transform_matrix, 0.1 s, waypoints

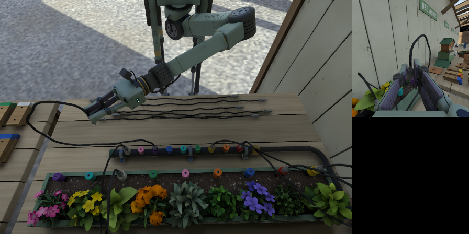R 832 -254 305, 66 -75 5, -74 -67 -7, 14. Base. Camera 1123 -18 716, -56 -1 -83, 1 100 -2
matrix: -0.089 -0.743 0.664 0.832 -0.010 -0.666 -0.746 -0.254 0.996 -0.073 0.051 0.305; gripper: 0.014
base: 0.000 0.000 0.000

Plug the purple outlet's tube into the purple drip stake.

matrix: -0.013 -0.557 0.830 0.893 0.039 -0.830 -0.557 -0.351 0.999 0.025 0.033 0.264; gripper: 0.000
